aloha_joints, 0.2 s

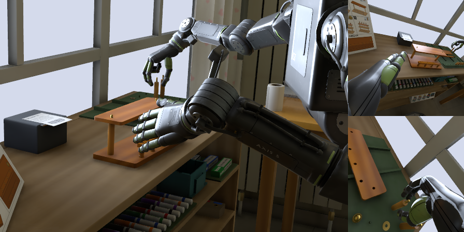R joints 43 62 1 27 76 -76 -70, 433 -698 70, 5 1 -100, 97 24 5, 29, tips 15 25 124, 24 69 125, 6 69 125, -10 40 66, -22 39 60. L joints -5 52 10 121 103 -71 20, 336 201 158, -35 -74 -57, -93 37 7, 30, tips 56 -104 74, 27 -144 97, 4 -154 102, -18 -145 97, -40 -123 85. Torso joints 385. Base. Camera 372 1247 469, 0 -97 -26, -100 -1 6
[-0.093, 0.906, 0.183, 2.118, 1.802, -1.243, 0.357, 0.31, 0.056, -0.104, 0.074, 0.027, -0.144, 0.097, 0.004, -0.154, 0.102, -0.018, -0.145, 0.097, -0.040, -0.123, 0.085, 0.758, 1.087, 0.021, 0.479, 1.328, -1.326, -1.227, 0.31, 0.015, 0.025, 0.124, 0.024, 0.069, 0.125, 0.006, 0.069, 0.125, -0.010, 0.040, 0.066, -0.022, 0.039, 0.060, 0.385, 0.000, 0.000, 0.000]

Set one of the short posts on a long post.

[-0.093, 0.906, 0.183, 2.118, 1.802, -1.243, 0.357, 0.31, 0.056, -0.104, 0.075, 0.027, -0.143, 0.097, 0.004, -0.154, 0.102, -0.017, -0.145, 0.097, -0.040, -0.124, 0.084, 0.763, 1.083, 0.019, 0.467, 1.326, -1.320, -1.237, 0.31, 0.015, 0.025, 0.124, 0.024, 0.069, 0.125, 0.006, 0.070, 0.125, -0.010, 0.040, 0.066, -0.021, 0.039, 0.060, 0.385, 0.000, 0.000, 0.000]
